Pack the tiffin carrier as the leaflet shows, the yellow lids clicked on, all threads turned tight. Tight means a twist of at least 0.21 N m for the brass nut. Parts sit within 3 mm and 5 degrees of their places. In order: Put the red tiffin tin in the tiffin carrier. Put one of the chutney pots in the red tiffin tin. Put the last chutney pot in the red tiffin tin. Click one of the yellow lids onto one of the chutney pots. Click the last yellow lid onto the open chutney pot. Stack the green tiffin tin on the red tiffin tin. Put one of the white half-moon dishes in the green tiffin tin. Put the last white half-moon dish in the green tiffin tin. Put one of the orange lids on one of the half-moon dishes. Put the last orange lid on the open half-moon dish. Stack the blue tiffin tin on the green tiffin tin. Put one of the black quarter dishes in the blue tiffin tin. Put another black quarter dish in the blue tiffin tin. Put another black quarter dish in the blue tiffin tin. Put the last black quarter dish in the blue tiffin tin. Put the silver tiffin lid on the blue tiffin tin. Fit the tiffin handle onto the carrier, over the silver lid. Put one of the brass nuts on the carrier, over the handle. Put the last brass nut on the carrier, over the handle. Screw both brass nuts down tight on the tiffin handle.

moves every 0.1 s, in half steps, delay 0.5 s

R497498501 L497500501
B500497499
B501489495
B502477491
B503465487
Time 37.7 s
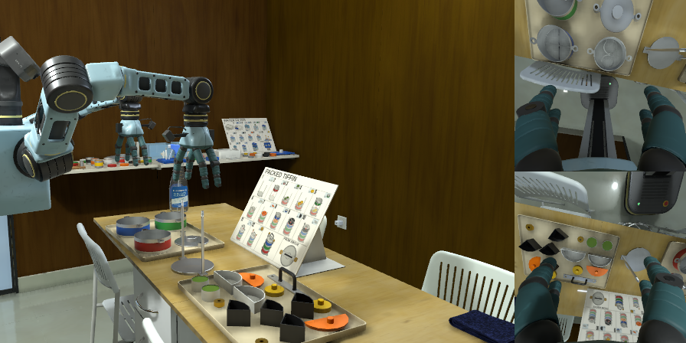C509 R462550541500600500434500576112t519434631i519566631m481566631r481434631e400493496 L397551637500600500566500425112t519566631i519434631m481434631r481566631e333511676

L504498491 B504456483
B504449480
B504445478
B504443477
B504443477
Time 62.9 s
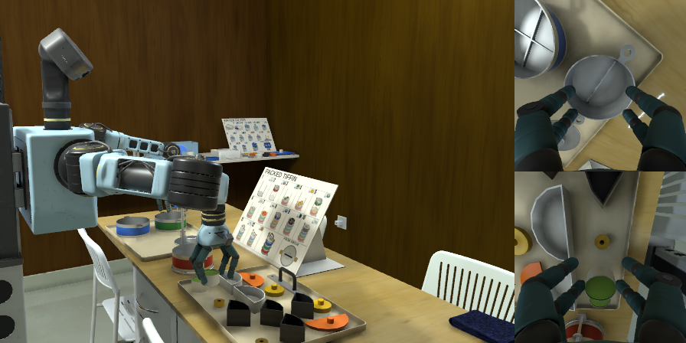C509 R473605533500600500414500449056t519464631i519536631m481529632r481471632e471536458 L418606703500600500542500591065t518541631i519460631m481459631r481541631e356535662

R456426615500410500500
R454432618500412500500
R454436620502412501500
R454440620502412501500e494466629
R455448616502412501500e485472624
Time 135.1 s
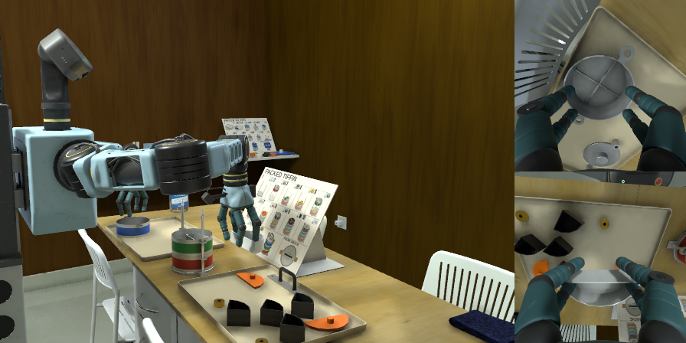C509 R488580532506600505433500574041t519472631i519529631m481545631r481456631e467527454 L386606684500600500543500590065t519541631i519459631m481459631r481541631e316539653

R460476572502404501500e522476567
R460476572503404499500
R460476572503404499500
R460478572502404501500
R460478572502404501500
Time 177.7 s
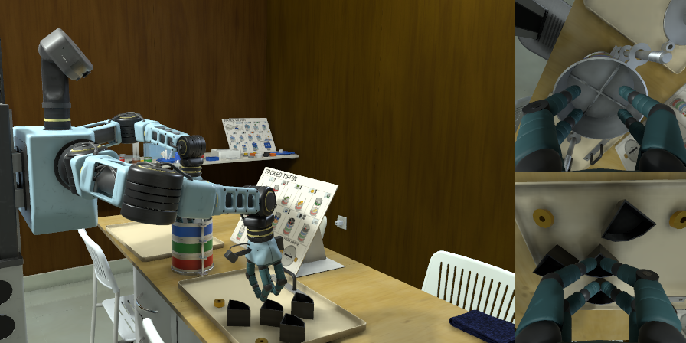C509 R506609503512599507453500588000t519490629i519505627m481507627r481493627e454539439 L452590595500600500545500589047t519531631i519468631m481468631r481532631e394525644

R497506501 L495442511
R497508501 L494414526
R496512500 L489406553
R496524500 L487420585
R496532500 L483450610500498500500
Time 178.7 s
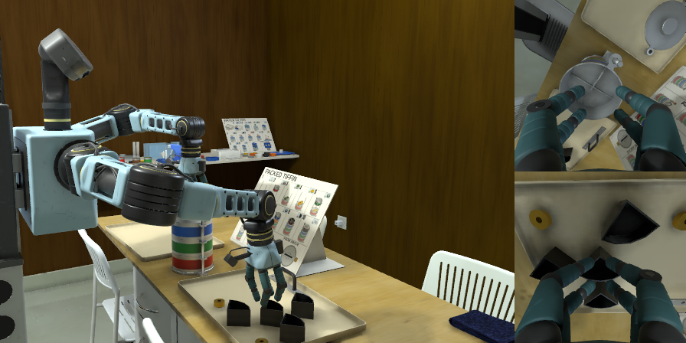C509 R506613503512599507453500588014t519485631i519515631m481515631r481485631e455539440 L451573607501600499545500589039t519528631i519472631m481472631r481528631e385518648

L479544626502498501500
L481558618
L484574604
L488590583503498499500e484532510
L489600562e495532506
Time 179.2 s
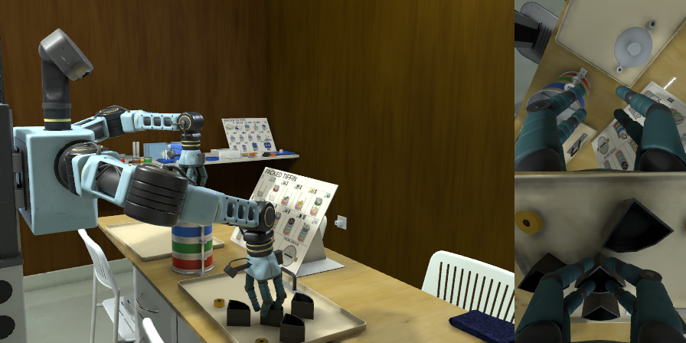C509 R506618503512599507453500588014t519485631i519515631m481515631r481485631e456539440 L447576634500600499544501590039t519528631i519472631m481472631r481528631e373523656

L493606541
R498500499 L495600524
L496586512
L498560504
L498534499
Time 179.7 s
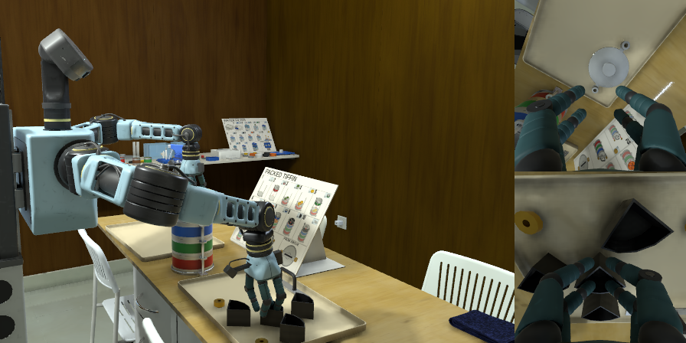C509 R506618503512599507453500588014t519485631i519515631m481515631r481485631e456539440 L444591655500600499543501590039t519528631i519472631m481472631r481528631e368529659

R498498499
hold
hold
hold
Rt500487500i500507500m500507500r500493500
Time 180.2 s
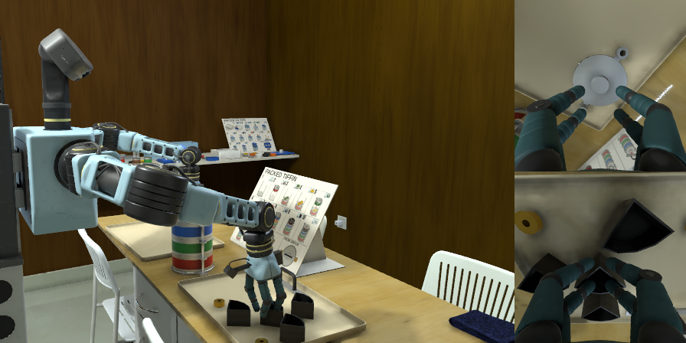C509 R506618503512599507453500588014t519485631i519515631m481515631r481485631e456539440 L444607658500600500543500590039t519528631i519472631m481472631r481528631e369535659

Ri500508500
Rt500486500i500508500m500508500r500492500
Rt500490500i500509500m500506500r500494500
Rt500494500i500509500
Ri500509500m500508501r500493501
Ri500507500m500511501r500489501
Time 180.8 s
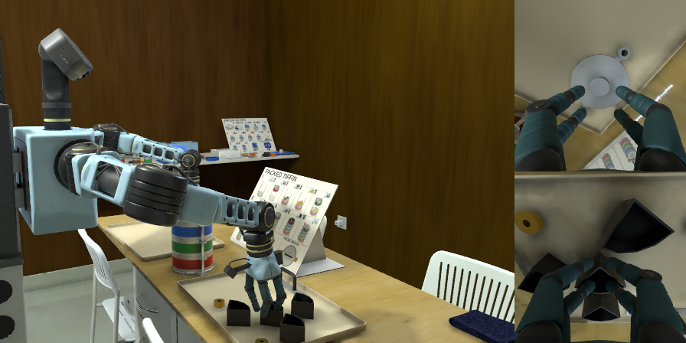C509 R506618503512599507453500588028t519475631i519519631m481519631r481481631e456539440 L444608658500600500543500590039t519528631i519472631m481472631r481528631e369535659

Rm500512502
Rm500512502r500488502
hold
hold
R497476501
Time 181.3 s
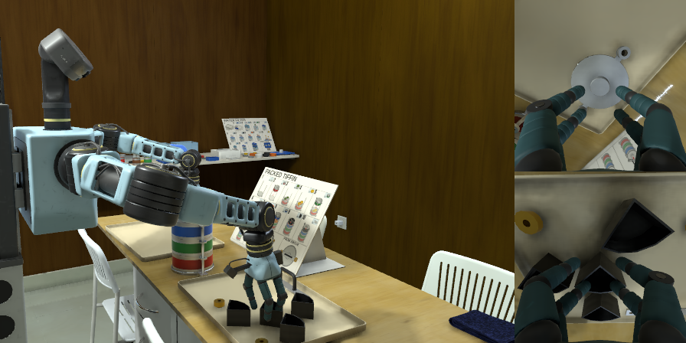C509 R506618503512599507453500588048t519466631i519530631m481522630r481478630e456539440 L444608658500600500543500590039t519528631i519472631m481472631r481528631e369535659

R497452501
R495420506
R490400515
R481390529500498500500
R474388543500494500500
R463396564499484502500
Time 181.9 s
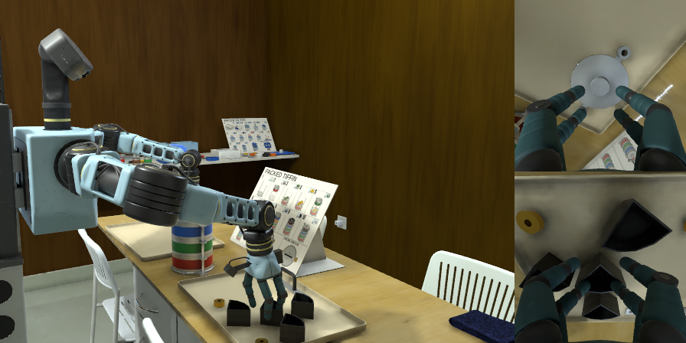C509 R506613503512599507453500588051t519466631i519533631m481523631r481477631e455539440 L444608658500600500543500590039t519528631i519472631m481472631r481528631e369535659

R454404582499476502500
R445418600498470504500e552460553
R438432610498470504500e557452564
R436444615499470502500e558446576
R434452619499470502500
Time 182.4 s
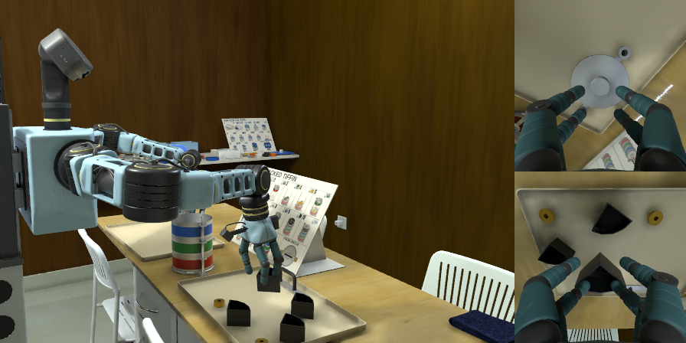C509 R502592511512599507449500586051t519466631i519533631m481523631r481477631e455537440 L444608658500600500543500590039t519528631i519472631m481472631r481528631e369535659

R433454621499470502500
R431456620499470502500
R431456620499470502500
R433456621501470503500
R432456623500470504500e525454620
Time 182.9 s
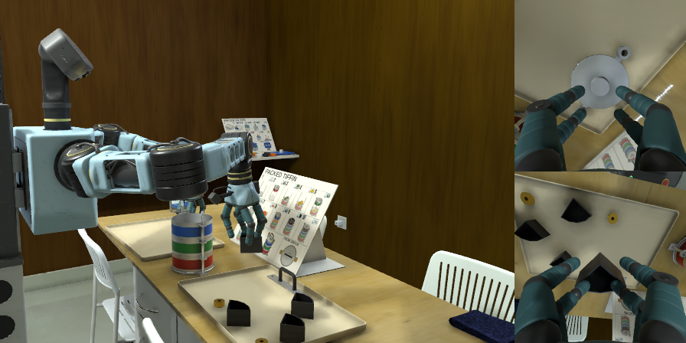C509 R491579531509599508433500575051t519466631i519533631m481523631r481477631e466528453 L444608658500600500543500590039t519528631i519472631m481472631r481528631e369535659

R432454623500472504500
R430454622499472502500
R430454622499470502500
R430458622499470502500
R432464623501468503500
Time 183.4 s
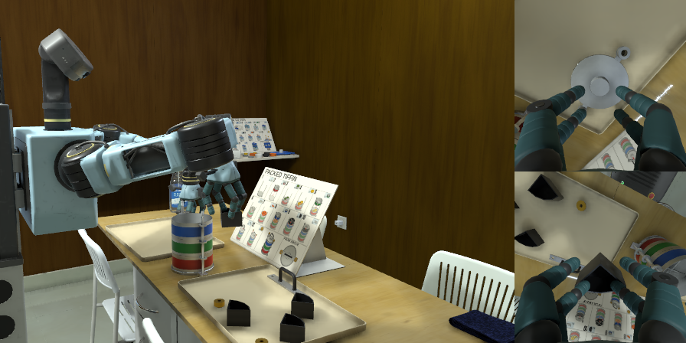C509 R477570556506599508419500559051t519466631i519533631m481523631r481477631e475519475 L444608658500600500543500590039t519528631i519472631m481472631r481528631e369535659

R433484621501468503500
R437512614501468503500
R449548593502476501500
R462578566
R479586538
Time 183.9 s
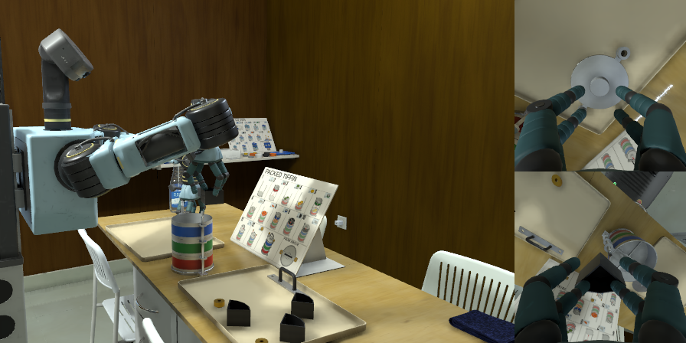C509 R464561581503600507409500541051t519466631i519533631m481523631r481477631e474511502 L444608658500600500543500590039t519528631i519472631m481472631r481528631e369535659

R489576517
R496550504
hold
hold
hold
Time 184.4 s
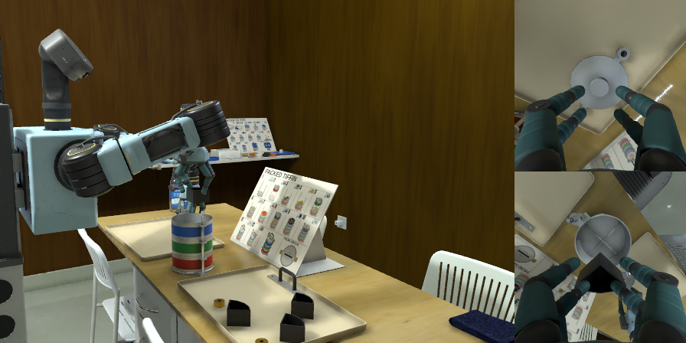C509 R454570600501600506404499526051t519466631i519533631m481523631r481477631e470515521 L444608659500600500543500590039t519528631i519472631m481472631r481528631e369535659

hold
hold
hold
hold
R500498496
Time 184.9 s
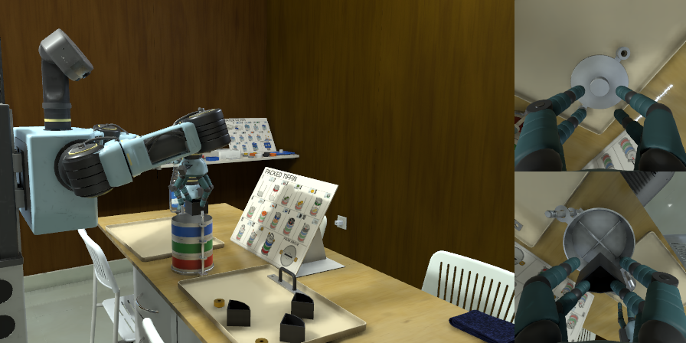C509 R453577600501600507404499526051t519466631i519533631m481523631r481477631e471518522 L444608658500600500543500590039t519528631i519472631m481472631r481528631e369535659

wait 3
R500500496498500499500m500504500r500496500
Rm500506501r500493501
R500508496m500509501r500491501
R499518497498498499500m500511501r500488501
R501530498m500514501r500486501
R501540498m500516501r500484501
R501544498
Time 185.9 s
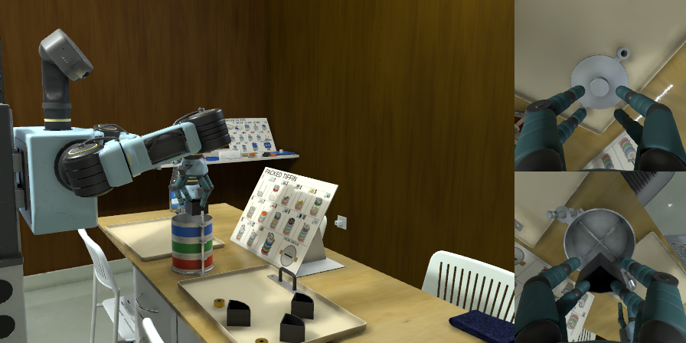C509 R454577600501600507404500526051t519466631i519533631m481523631r481477631e471518522 L444608658500600500543500590039t519528631i519472631m481472631r481528631e369535659

R501542498
R500534500
R498526499e499508506
R499522497e499506506
R499518497e500502500
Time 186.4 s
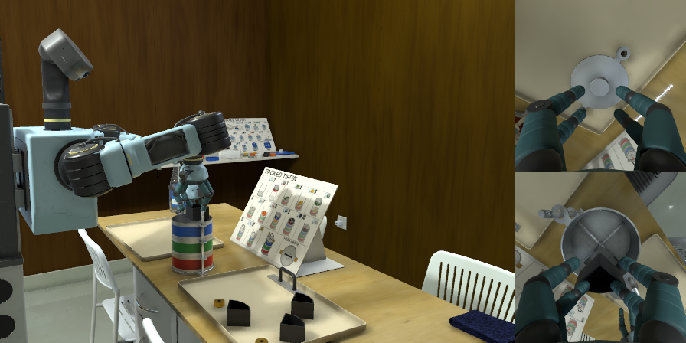C509 R454583600502600506403500526051t519466631i519533631m481523630r481477630e471520523 L444608658500600500543500590039t519528631i519472631m481472631r481528631e369535659

hold
hold
hold
hold
Rm500488501r500512501
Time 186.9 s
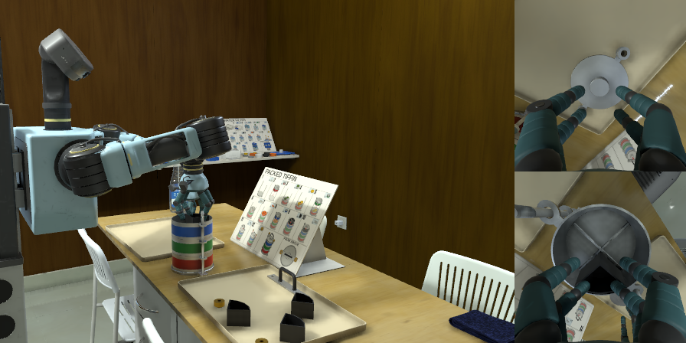C509 R454590600502600506403500525051t519466631i519533631m481523630r481477630e471522524 L444608658500600500543500590039t519528631i519472631m481472631r481528631e369535659

Rm500489501
hold
Rr500506500
hold
hold
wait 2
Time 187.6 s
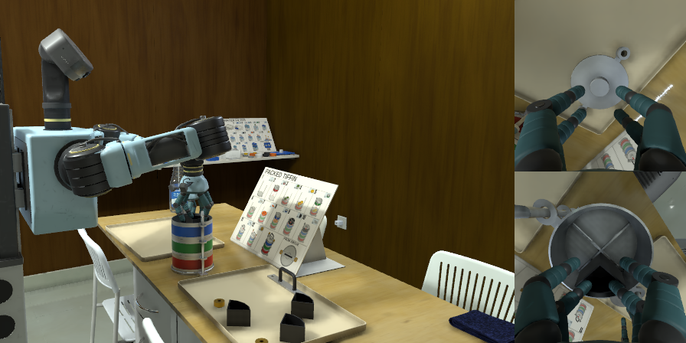C509 R454590600502600506403500525051t519466631i519533631m481514631r481487631e471522524 L444608658500600500543500590039t519528631i519472631m481472631r481528631e369535659

hold
R499478497
R500452496
R508418488
R517398475500502500500
R537400449502510501500
R555420425502520501500
R572460406502528501500
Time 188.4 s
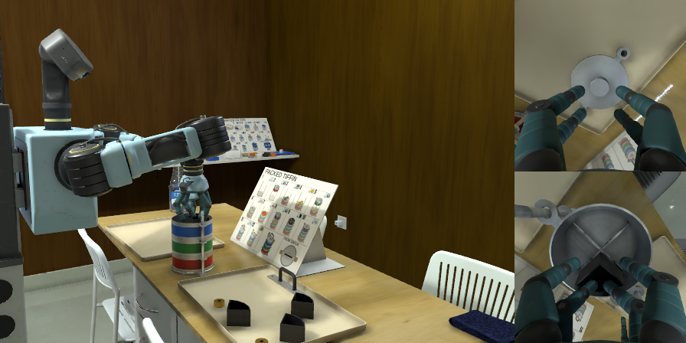C509 R454587600502600506403500526051t519466631i519533631m481512631r481489632e471521523 L444608658500600500543500590039t519528631i519472631m481472631r481528631e369535659

R581494395503530499500
R585522393501530498500
R585538393501530498500
R583546392501530498500
R583546392501528498500
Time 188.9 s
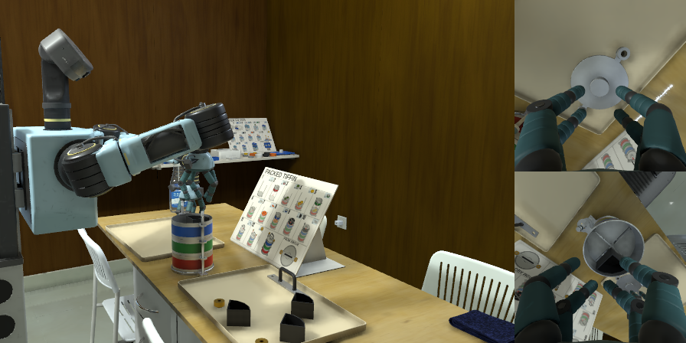C509 R464570588502600507407499536051t519466631i519533631m481512631r481489632e474514511 L444608658500600500543500590039t519528631i519472631m481472631r481528631e369535659

R583546392501528498500
R582546394501528498500
R582546394501528498500e486528412
R582546394501528498500e482528420
R582546394499528497500e479524427
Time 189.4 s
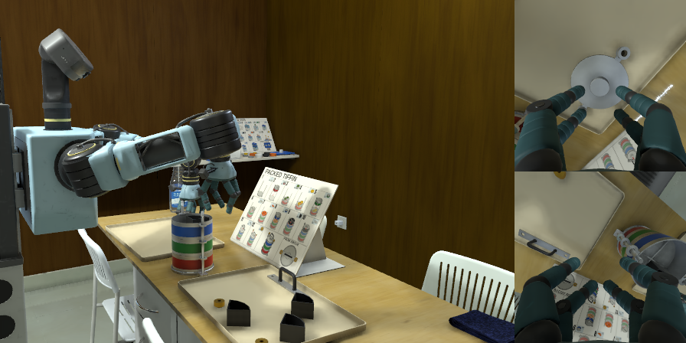C509 R482578567505600509416499554051t519466631i519533631m481512631r481489632e477519487 L444608658500600500543500590039t519528631i519472631m481472631r481528631e369535659

R581546395499528497500
R581546395499528497500
R581544395502528496500
R581544395502528496500
R581546395500528496500
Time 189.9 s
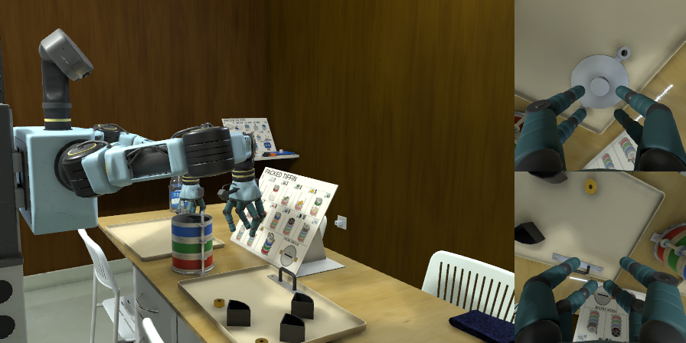C509 R499587545507599508429499570051t519466631i519533631m481512631r481489632e474525468 L444608658500600500543500590039t519528631i519472631m481472631r481528631e369535659

R577554400500528496500
R569560411500526496500
R549564437
R528558462
R510540485
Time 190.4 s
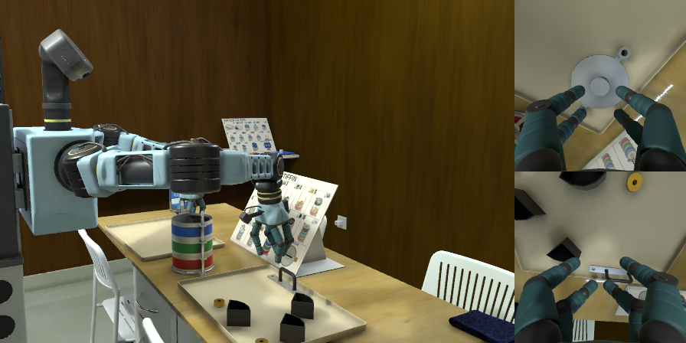C509 R515596526510599508442499582051t519466631i519533631m481512631r481489632e469531456 L444608658500600500543500590039t519528631i519472631m481472631r481528631e369536659

R502520496
hold
R497500501500502500500
hold
hold
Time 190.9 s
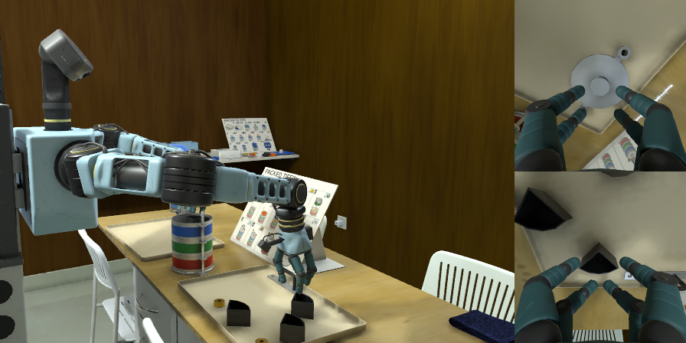C509 R525609513512599507452500588051t519466631i519533631m481512631r481489632e468535454 L444608658500600500543500590039t519528631i519472631m481472631r481528631e369536659

hold
hold
hold
R496498503
hold
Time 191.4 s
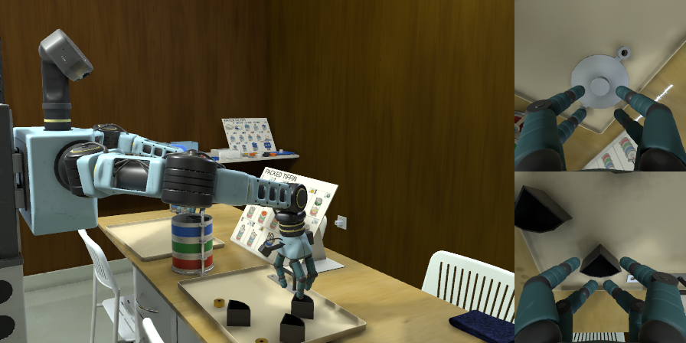C509 R525609513512599507453500588051t519466631i519533631m481512631r481489632e468536454 L444608658500600500543500590039t519528631i519472631m481472631r481528631e369536659

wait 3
Rt500512500i500488500m500503500r500496500
R498500499
R498502499t500512500i500488500
R498504499i500494500m500501500r500500499
R497504501t500505498i500492497m500492496r500509496
R497504501t500505500i500495500m500501500r500499500
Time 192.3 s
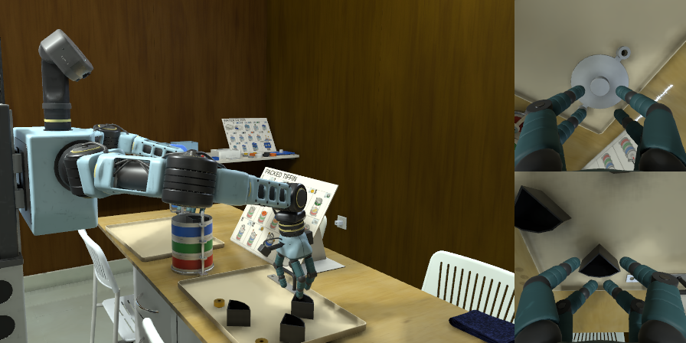C509 R525609513512599507453500588051t519467631i519533631m481512631r481489632e468536454 L444608658500600500543500590039t519528631i519472631m481472631r481528631e369536659

R498504499t500501500i500498500m500499500r500500499
R498506499t500508498i500488496m500490496r500510496
R497516496t500502500i500498500m500503501r500497501e502494505
R497528496t500507498i500490497m500492497r500508497e505500507
R497536496t500498501i500504502m500507502r500493502e506504510
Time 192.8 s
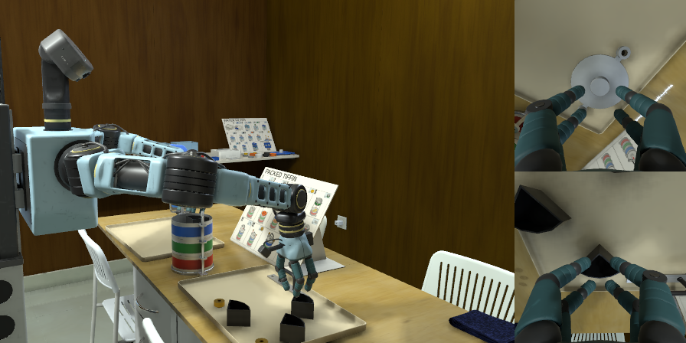C509 R525610513512599507453500588021t519482630i519518630m481511630r481489630e468536454 L444608658500600500543500590039t519528631i519472631m481472631r481528631e369536659

R498536499m500506502r500494502
R498526499i500505502
hold
hold
hold
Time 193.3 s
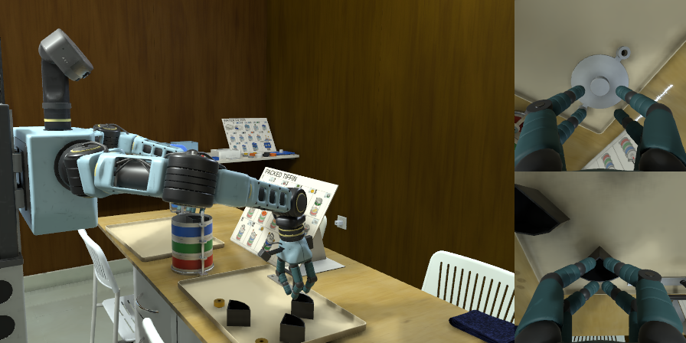C509 R525613513512599507453500588006t519488629i519510629m481508629r481492629e469536455 L444608658500600500543500590039t519528631i519472631m481472631r481528631e369535659

hold
Rt500486501i500508501m500507500r500493500
hold
Rt500486500i500508500m500507500r500493500
Rt500491500i500508500m500506500r500494500
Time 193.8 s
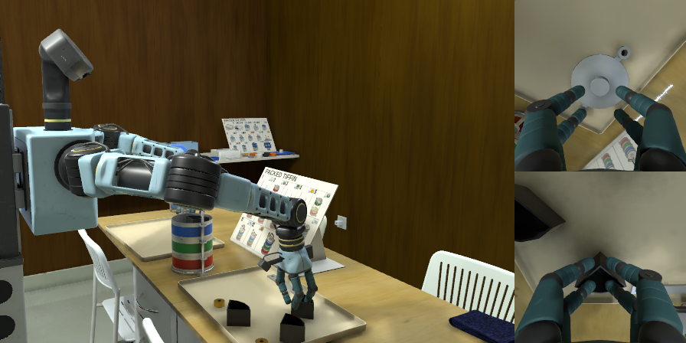C509 R525618513512599507453500588013t519485631i519515631m481515631r481485631e469537456 L444608658500600500543500590039t519528631i519472631m481472631r481528631e369535659

Ri500508500
Ri500509500m500508500r500492500
Ri500508500r500491500
Rm500509501r500490501
Rm500511502r500488502
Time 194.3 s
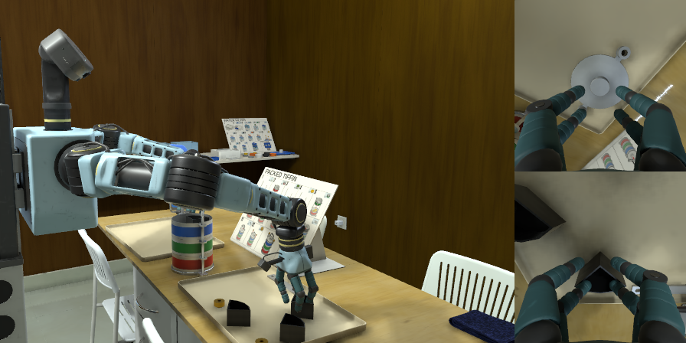C509 R525618513512599507453500588039t519469631i519524631m481522631r481478631e469537456 L444608658500600500543500590039t519528631i519472631m481472631r481528631e369535659

Rm500512502r500488502
hold
hold
R497478501
R496454500
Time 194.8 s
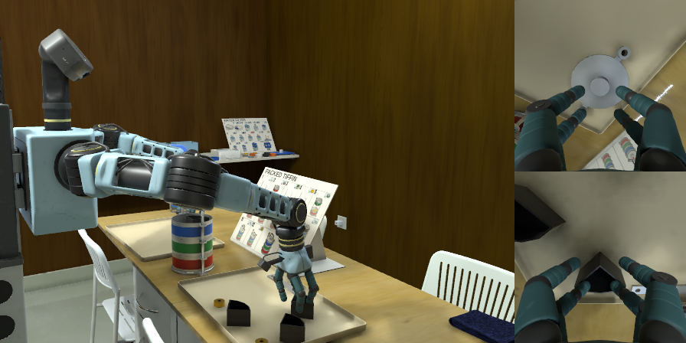C509 R525618513512599507453500588051t519466631i519534631m481522630r481477630e469537456 L444608658500600500543500590039t519528631i519472631m481472631r481528631e369535659

R493422505
R487402512500498500500
R478392522500496500500
R466392532500490500500
R452398547499466502500
R441406560497440501500
R428420576496422503500e512470521
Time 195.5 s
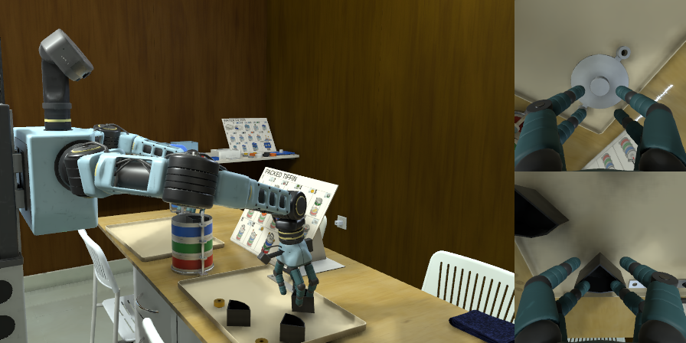C509 R525610513512599507453500588051t519466631i519534631m481523630r481477630e468535454 L444608658500600500543500590039t519528631i519472631m481472631r481528631e369535659

R420434585496416503500e519470534
R411446592496414503500e521468542
R407452597498416504500
R406456598499418502500
R406456598499418502500
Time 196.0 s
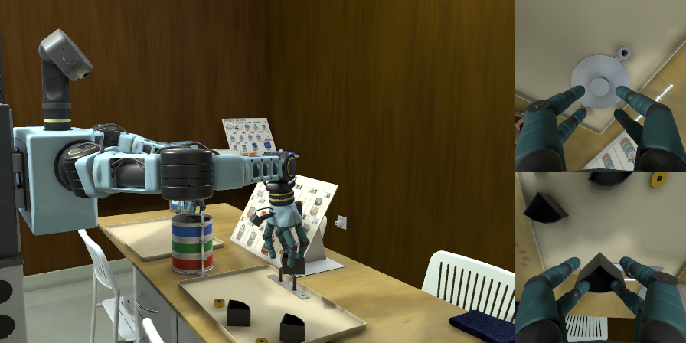C509 R516589522511599509435500576051t519466631i519534631m481523630r481477630e468530454 L444608658500600500543500590039t519528631i519472631m481472631r481528631e369535659

R406458598499418502500
R406458598497418501500
R406458598497418501500e521464593
R406458598497420501500
R406456598499420502500
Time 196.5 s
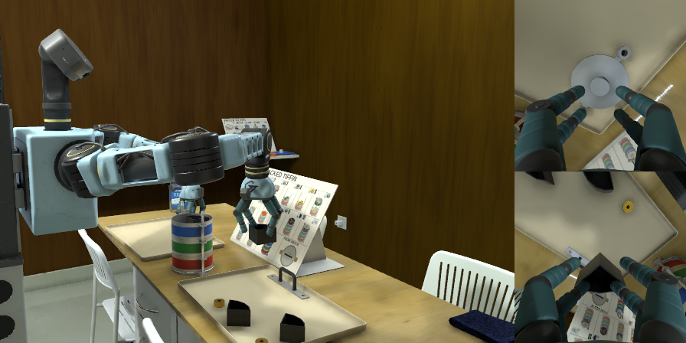C509 R497577543503599511402501521051t519466631i519534631m481523630r481477630e472524464 L444608658500600500543500590039t519528631i519472631m481472631r481528631e369536659

R406458598499420502500
R406458598500420500500
R406460598498418499500
R407464597498416499500
R409474593498416499500
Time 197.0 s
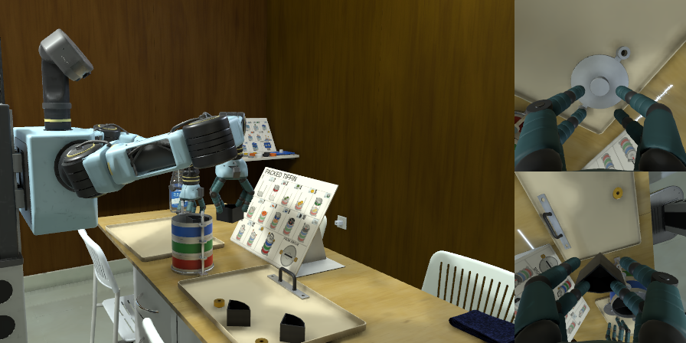C509 R478568563497600508407500464051t519466631i519534631m481523630r481477630e476517482 L444608658500600500543500590039t519528631i519472631m481472631r481528631e369535659

R416496583501418498500
R426520572501426498500
R443554556503450499500e481520569
R459578542502474501500
R477584524
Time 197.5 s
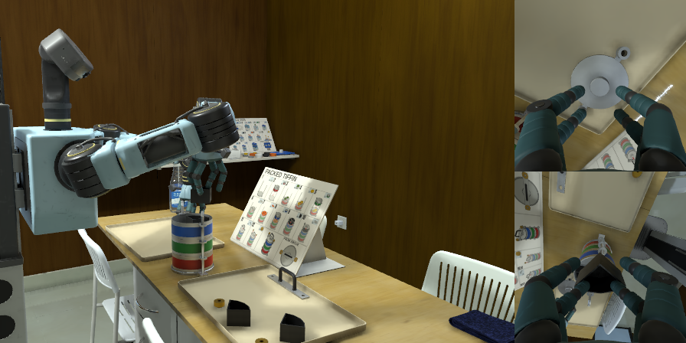C509 R461561582494600503438499422051t519466631i519534631m481523630r481477630e474513507 L444608658500600500543500590039t519528631i519472631m481472631r481528631e369535659

R488574510
R497548501503500499500
hold
hold
hold
